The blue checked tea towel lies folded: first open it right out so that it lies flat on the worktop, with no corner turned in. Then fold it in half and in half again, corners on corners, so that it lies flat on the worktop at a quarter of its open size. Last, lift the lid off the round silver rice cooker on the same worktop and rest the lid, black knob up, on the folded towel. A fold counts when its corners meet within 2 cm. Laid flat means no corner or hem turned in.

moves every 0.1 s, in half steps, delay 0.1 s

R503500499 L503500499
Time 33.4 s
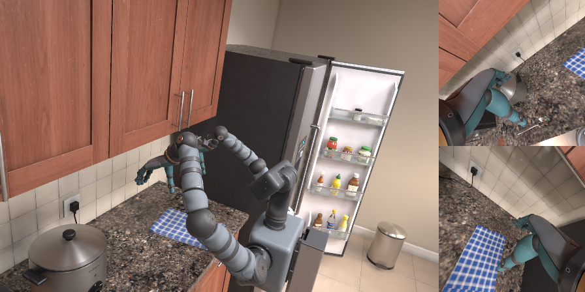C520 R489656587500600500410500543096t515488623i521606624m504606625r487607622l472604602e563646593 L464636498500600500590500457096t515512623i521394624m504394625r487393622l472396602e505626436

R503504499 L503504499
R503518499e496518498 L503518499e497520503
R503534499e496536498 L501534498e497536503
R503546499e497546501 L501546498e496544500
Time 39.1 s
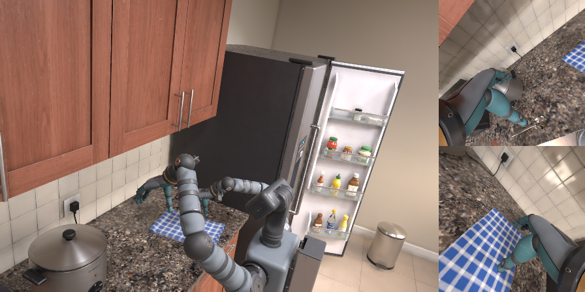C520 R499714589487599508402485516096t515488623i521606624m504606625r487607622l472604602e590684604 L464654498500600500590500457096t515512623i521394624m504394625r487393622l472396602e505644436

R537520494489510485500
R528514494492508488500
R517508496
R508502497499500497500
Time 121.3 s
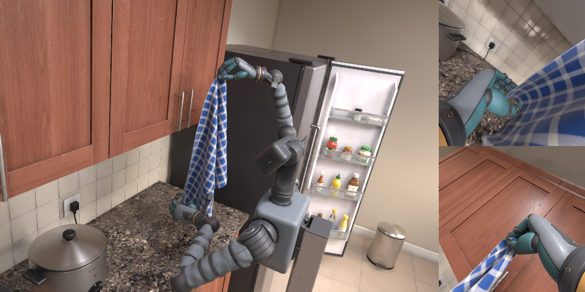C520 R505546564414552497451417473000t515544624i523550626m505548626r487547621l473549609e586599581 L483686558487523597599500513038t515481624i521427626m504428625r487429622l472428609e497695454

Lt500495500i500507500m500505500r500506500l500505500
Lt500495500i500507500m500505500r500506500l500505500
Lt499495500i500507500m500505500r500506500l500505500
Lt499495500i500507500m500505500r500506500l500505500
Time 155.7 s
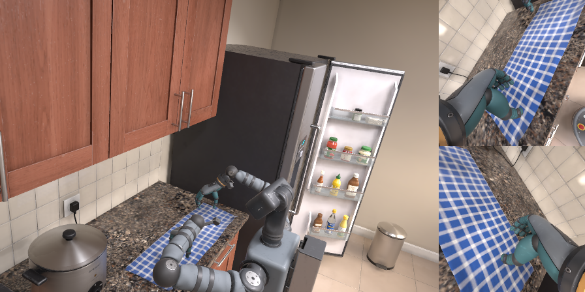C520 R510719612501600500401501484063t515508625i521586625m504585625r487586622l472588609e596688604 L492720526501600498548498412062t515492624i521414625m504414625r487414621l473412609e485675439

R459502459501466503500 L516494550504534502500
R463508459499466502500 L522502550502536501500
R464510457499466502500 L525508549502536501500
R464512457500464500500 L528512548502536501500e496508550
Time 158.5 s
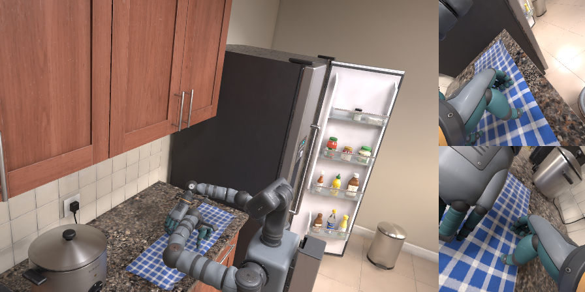C520 R480740581499600500452500412063t514507624i521585625m504584625r487586622l472588609e554693595 L511740566499600501455501411063t515492624i521415625m504414625r487414621l473412609e486694481

Rt501501500
Ri501500500m500502501
hold
Rt501505500i500495500m500495500r500495500l500494500 Lt500495500i500505500m500505500r500505500l500502500
hold
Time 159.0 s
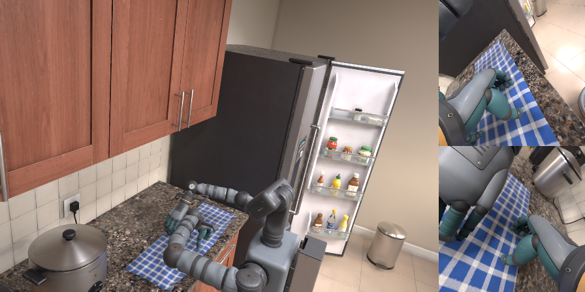C520 R480740581499600500452500413063t515507624i521585625m504584625r487585622l472587609e553693595 L511740566499600501455501411062t515492624i521415625m504415625r487414621l473412610e486693481

Ri500495500l500495500 Li500506500r500505500l500502500
Rt500506500i500495500m500495500r500495500l500495500 Lt500494500i500505500m500505500r500505500l500503499
Ri500495500r500495500l500495500 Li500505500r500505500l500503500
Ri500495500m500496500r500495499l500495500 L500514496i500505500m500505500r500505500l499503500
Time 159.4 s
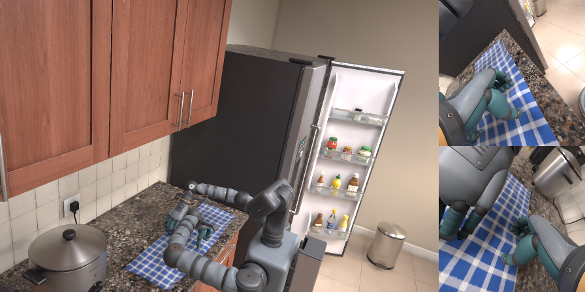C520 R480740581499600500452500412057t514509624i521581625m504580625r487579622l472579609e553693595 L511740566499600501455501411057t514491624i521419625m504419625r487421621l473416609e486694481

Rt501506500i500495500m500496500r500494499l500495500 Lt501494500i500505500m500505500r500505500l499505500
Ri500495500m500496500r500495500l500495500 Li500505500r500505500l500504500
Rt501506500i500495500m500496500r500495500l500495500 Lt501494500i500505500m500504500r500505500l500504500
Rt500506500i500495500m500496500r500495500l500495500 Lt501494500i500505500m500504500r500505500l500504500
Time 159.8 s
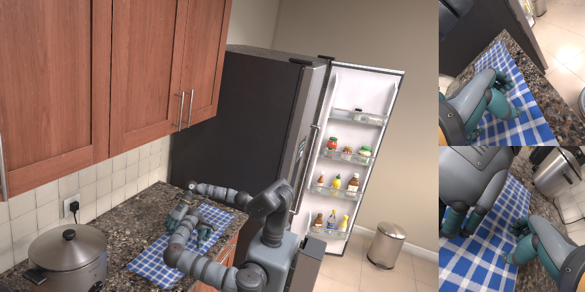C520 R480740581499600500452500412051t515511624i521578625m504576625r487572622l472573609e553693595 L511740566500600501455501411051t514489624i521422625m504423625r487427621l472421609e486694481

Rt500506500i500495500m500496500r500495500l500495500 Lm500504500r500505500l500504500
Rt500506500i500495500m500496500r500495500l500495500 Lt501494500i500505500m500504500r500505500l500504500
Rt500506500i500495500m500496500r500495500l500495500 Lt501494500m500504500r500505500l500504500
Rt501506500i500495500m500496500r500495500l500495500 Lt501494500i500504500m500504500r500505500l500504500
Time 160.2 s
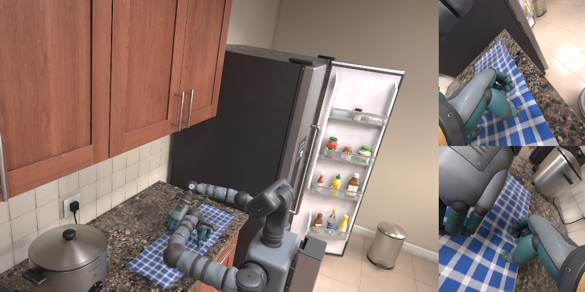C520 R480740581499600500452500412043t514515624i521573625m504571625r487565621l472566609e553693595 L511740566500600501455501411044t514486624i521426625m504428625r488434622l472427609e486694481

Rt501506500i500495500m500496500r500495500l500495500 Lt501494500i500504500m500504500r500505500l500505500
Rt501507500i500495500m500496500r500495500l500495500 L500514496t501494500i500504500m500505500r500505500l500505500
Ri500495500m500496500r500495500l500495500 Lt501494500i500504500r500505500l500505500
Rt500507500i500495500m500496500r500495500l500495500 Lt501494500i500504500m500505500r500505500l500506500
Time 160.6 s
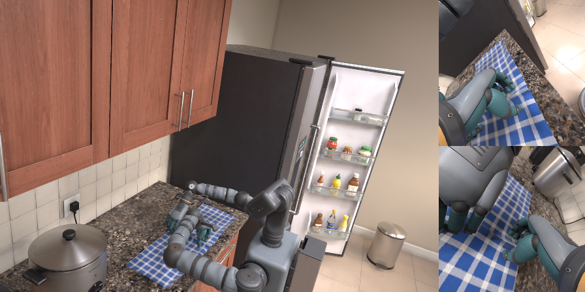C520 R480739581499600500452500413035t515518624i521569625m504567625r487559622l472560609e553693595 L511740566500600501455501411038t514483624i521430625m504432625r487441622l472433609e486694481

Rt500507500i500495500m500496500r500495500l500495500 Lt501494500i500504500m500505500r500505500l500506500
Rt500507500i501494500m500496501r500495500l500495500 Lt501494500i500504500m500505500r500505500l501506500
Rt500508500i501494500m500496501r500495500l500495500 Lt501493500i500504500m500505500r500505500l501506500
Rt500508500i500494500m500495500r500495500l500495500 Li500504500m500505500r500505500l500506500
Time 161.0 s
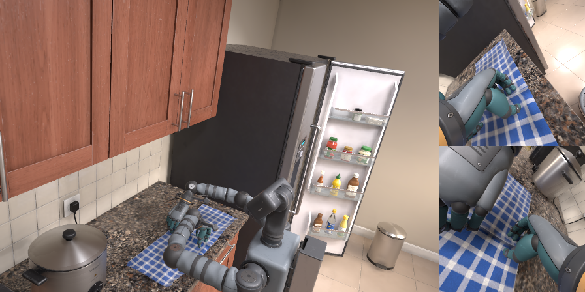C520 R480739581499600500452500413027t515522625i521565626m504563625r487553622l472554609e553693595 L511740566499600501455501411031t514481624i521434625m504436625r487446622l472439610e486694481

Rt500508500i500494500m500494500r500495500l500496500 Lt501493500i500504500m500505500r500505500l500506500
Rt500504500i500493500m500494500r500496500 Lt501492500i500504500m500505500r500505500l500506500
Rt501503499i500497499m500494500 Lt501497500i500504500m500505500l500506500
Rm500494500 Li500504501m500505500l500505500
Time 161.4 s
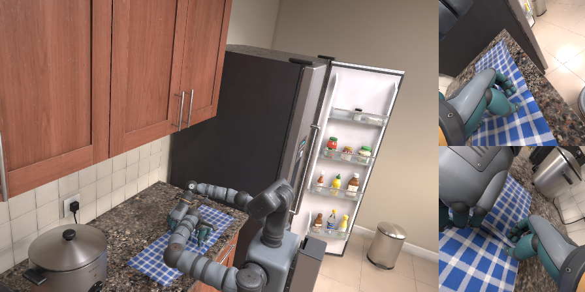C520 R480739581499600500452499412017t515526625i521560627m504556626r487548622l472550609e553693595 L511740566499600501455500411023t514478625i521439625m504441625r487452622l472447610e486693481

Rm500494500 Li500504501m500505500
Rm500494500 Li500505500m500505500
Rt500505500m500499500r500503500l500502500 Li501506500m500506500
R504514502501502498500t502520495i499491497m501497497r500502500 Li501506500m500506500
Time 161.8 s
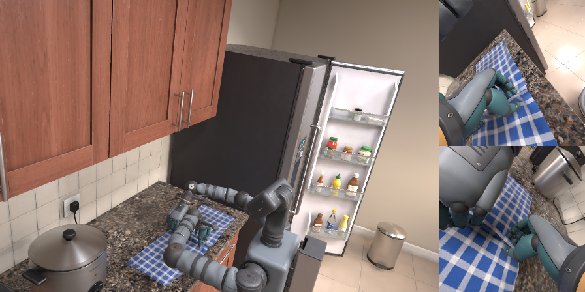C520 R480739581499600500452500412013t515526625i521560625m504549626r487548622l472550609e553693595 L511740567500600501455501411017t515478625i521445626m504447626r487453622l472451610e486694481

Rt504534488i499484494m501493496 Li500506500m500506500
Rt505542480i499479491m501490494 Li500506499
Rt505534482r500499500l500499500 Lt502478496i499508497m501504498
Rm500489495 Lt504463488i498514493m501507495
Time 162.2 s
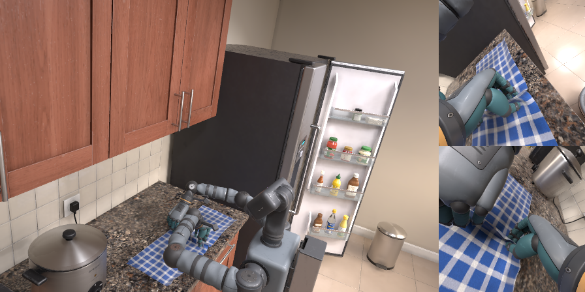C520 R480740581499600500451500413000t516538623i519554624m505549624r487549622l472551609e553694595 L511740566499600501455500411007t514476624i521454624m504453625r487453622l472451610e486693481

Rt504533482i501482492r500498500l500498500 Lt506454480i498518490m501509494
Lm501510495
Rt504534482m498488495
Ri501482492 Li497519490
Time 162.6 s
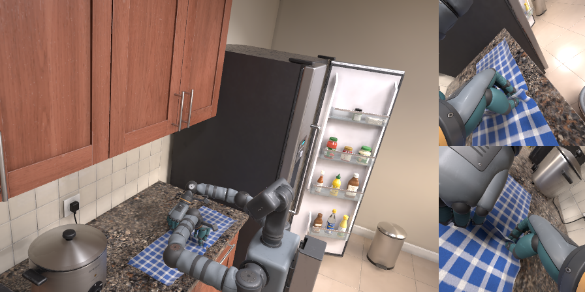C520 R480740581499600500451500413000t516537623i518553624m506549625r487548622l472549609e553693595 L511740566499600501455500411000t514468624i521454624m505453625r487452622l472451610e486693481

Rm499488494 Lt506460480m500511494
Rt505536481i501480491m501488494 Li497520489
R504512500 Li497520489
Lt506459480
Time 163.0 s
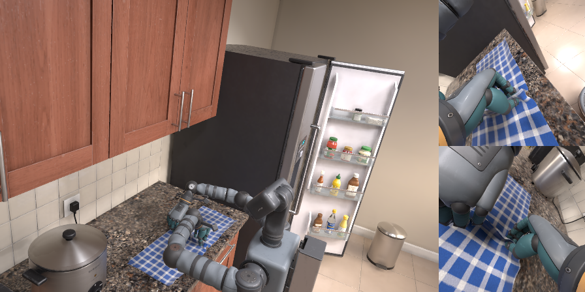C520 R480740581499600500451499413000t517537623i522553625m506548625r487547622l472549609e553693595 L511740566499600501455501411000t514469624i521454624m505453625r487452622l472451610e486694481

hold
L502512496
hold
R507512499
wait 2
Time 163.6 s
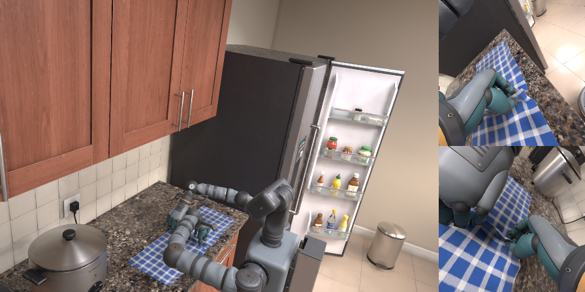C520 R480740581499600500451499413000t517538623i522553625m506548625r487548622l472549609e554693595 L511740566499600501455501411000t515468624i521454624m505453625r487452622l472451610e486694481

L502514496498500499500
hold
hold
Li497521489
hold
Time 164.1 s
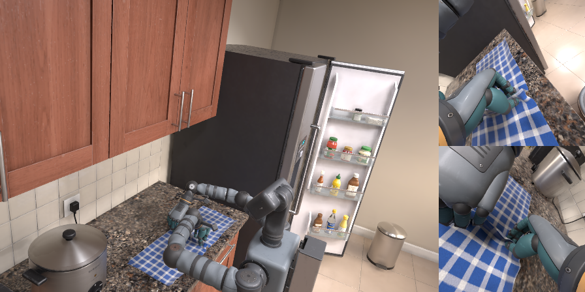C520 R480740581499600500451499413000t517538623i522553625m506548625r487548622l472549609e554693595 L511740566500600501455501411000t515468624i521454624m505453625r487452622l472451610e486694481

hold
Lt506458480
hold
hold
hold
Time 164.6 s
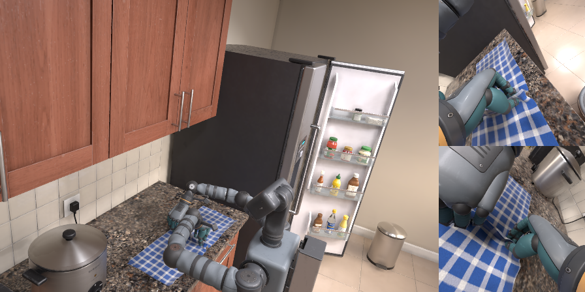C520 R480740581499600500451499413000t517538623i522553625m506548625r487548622l472549609e554693595 L511740566500600501455500411000t514468624i521454624m505453625r487452622l472451610e486694481

R505506498 L502508496
R505496498 L502496496t506458479
R505480498 L502480496
R505460498 L503462497
R504446495 L504448495
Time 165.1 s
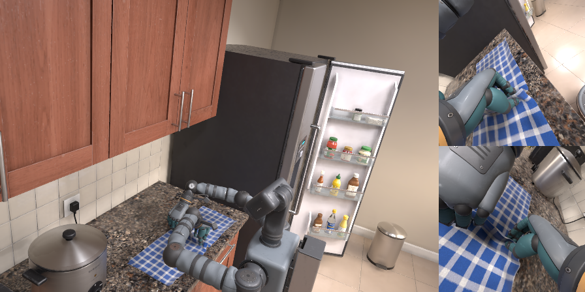C520 R480738582500600500451500413000t517538623i522553625m506548625r487547622l472549609e554693595 L511738566500600500455500411000t514468624i521453624m505453625r487452622l472451610e486693481

R502442494 L504440495
R502454496 L502452496
R502476496 L502478496
hold
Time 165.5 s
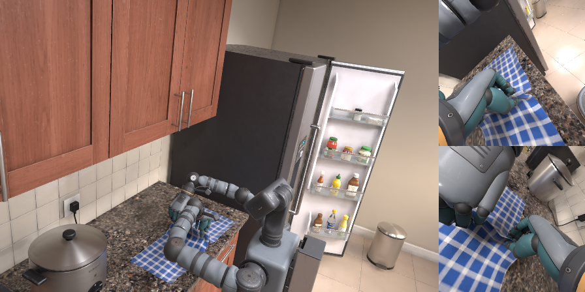C520 R481727581500600500451500413000t517538623i522553625m506548625r487547622l472549609e553688595 L511727566500600500455500411000t514468624i521453624m505453625r487452622l472451610e487687481

hold
hold
hold
hold
R503502497
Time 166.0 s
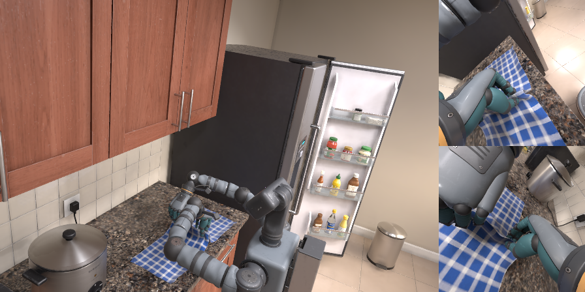C520 R480726581500600500451500413000t517538623i522553625m506548625r487547622l472549609e553688595 L511727566500600500455500411000t514468624i521453625m505453625r487452622l472451610e487687481

hold
L502500496
hold
hold
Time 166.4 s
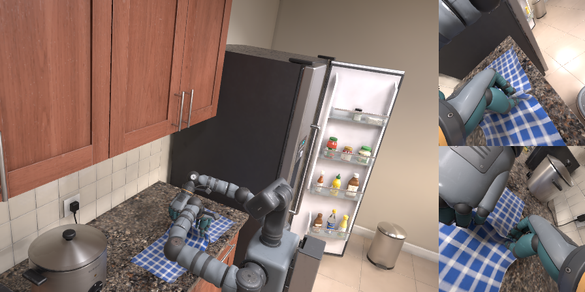C520 R481726581500600500451500413000t517538623i522553625m506548625r487547622l472549609e553688595 L511727566500600500455500411000t514468624i521453625m505453625r487452622l472451610e487687481

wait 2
R502492494e495488496 L502492496e501490503
R502480494e495474496 L502480496e501478503
R502464496e493466495 L502466496e501468503
R503454497e492462494 L502454496e501462503
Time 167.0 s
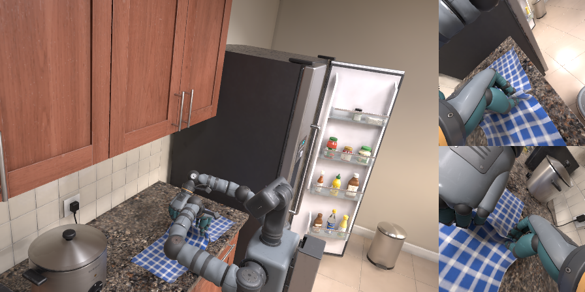C520 R481723581500600500451500413000t517538623i522553625m506548625r487547622l472549609e554683595 L511724566500600500455500411000t514468624i521453625m505453625r487452622l472451610e487682481

R502456496e492464494 L502456496e501464503
R502460496e492464494 L502460496e500466504
R502462496e493464497 L502462496e500466504
R502458496e493460497 L502458496e500462504
